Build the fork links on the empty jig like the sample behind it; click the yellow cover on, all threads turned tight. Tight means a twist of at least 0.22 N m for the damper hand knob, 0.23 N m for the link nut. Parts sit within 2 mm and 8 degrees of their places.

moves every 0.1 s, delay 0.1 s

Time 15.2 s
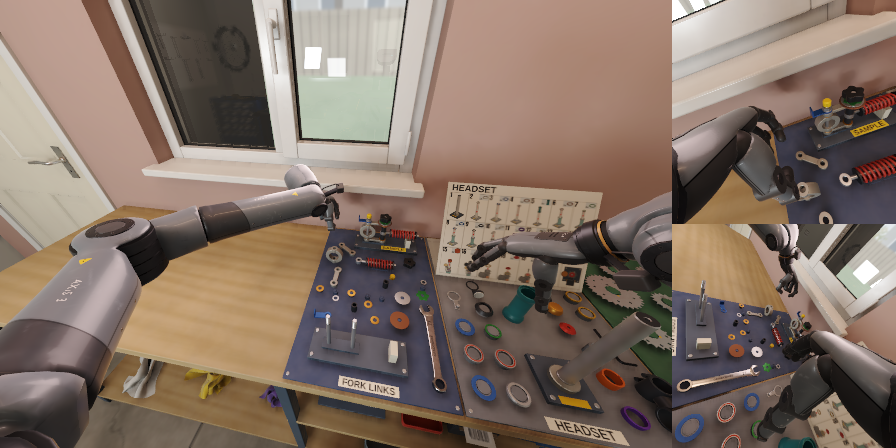C536 R580590321500600501445499584096t517487622i529606623m506607625r482607621e628567221 L499614402531595491494493400023t517481608i526426609m506456575r487460567e420564313

L514545523e534522506
L511543519501499499500e533518505
L508538514501500499500
L504530508
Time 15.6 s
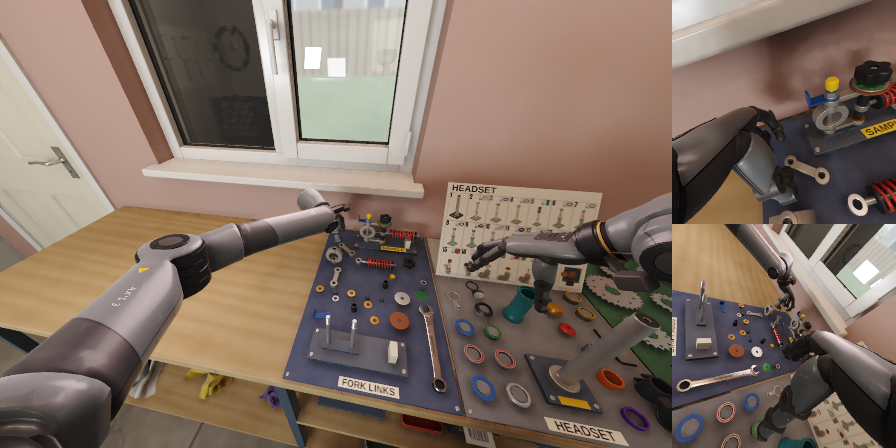C536 R580590321500600501445499584096t517487622i529606623m506607625r482607621e628567221 L505634410533594491495492400023t517481608i526426609m506456575r487460567e434574316

L501523503
L499513501
hold
hold
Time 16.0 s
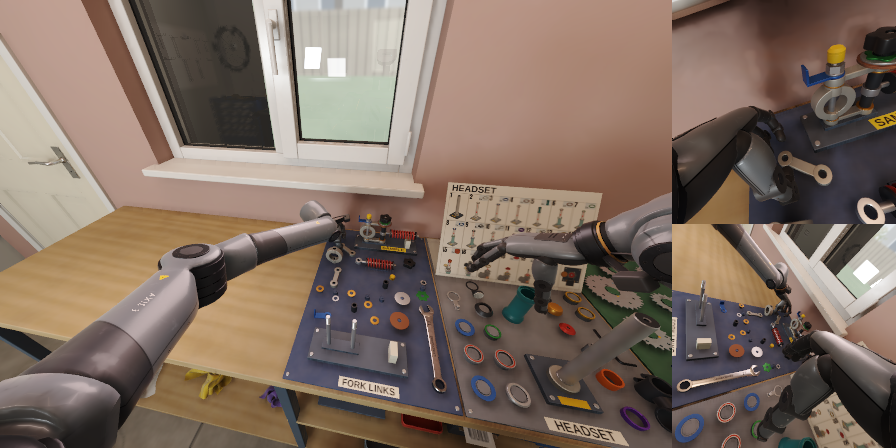C536 R580590321500600501445499584096t517487622i529606623m506607625r482607621e628567221 L505642412533594492495493400023t517481608i526426609m506456575r487460567e440579316

hold
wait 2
L499501501
L498503502
L499505501
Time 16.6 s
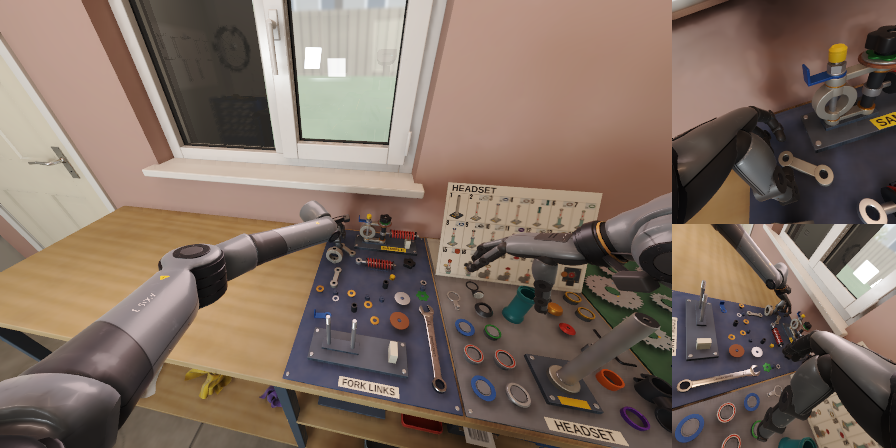C536 R580590321500600501445499584096t517487622i529606623m506607625r482607621e628567221 L505643412533594492495493400023t517481608i526426609m506456575r487460567e440579316

L499506500
L500506500
L500506500
L501505500
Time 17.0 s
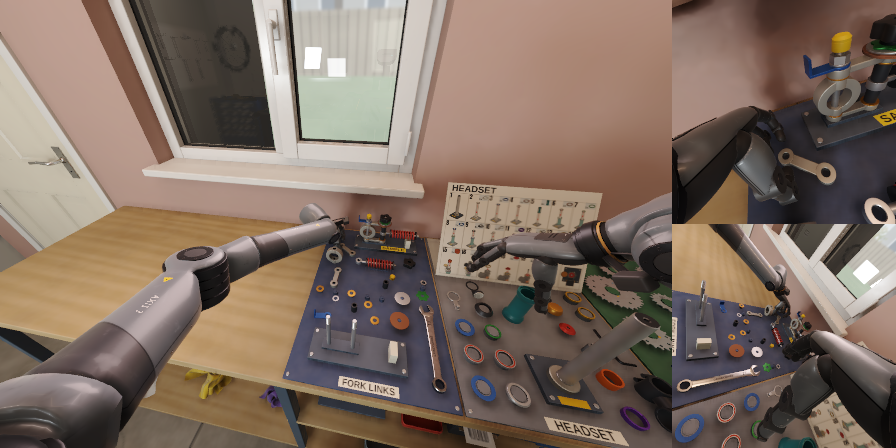C536 R580590321500600501445499584096t517487622i529606623m506607625r482607621e628567221 L505645412533594492495493400023t517481608i526426609m506456575r487460567e441580316

L500505500
L500504500
L500504500
L500503500
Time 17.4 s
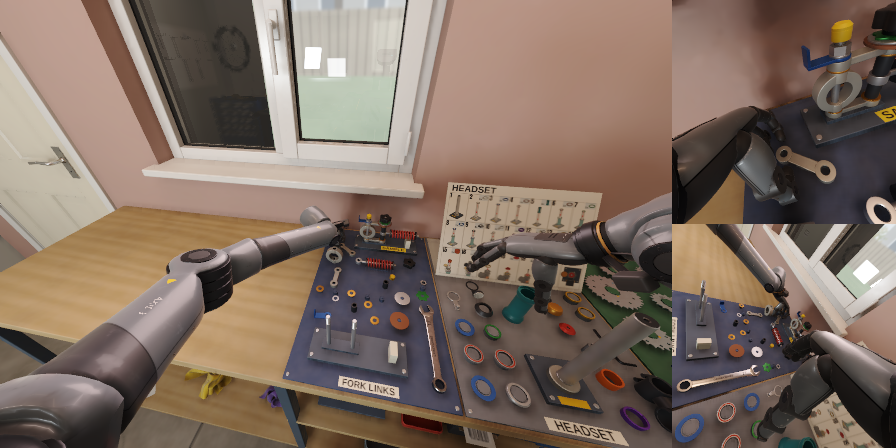C536 R580590321500600501445499584096t517487622i529606623m506607625r482607621e628567221 L505647412533594492495493400023t517481608i526426608m506456575r487460567e442582315

L500503500
L500500500i500500501
hold
hold
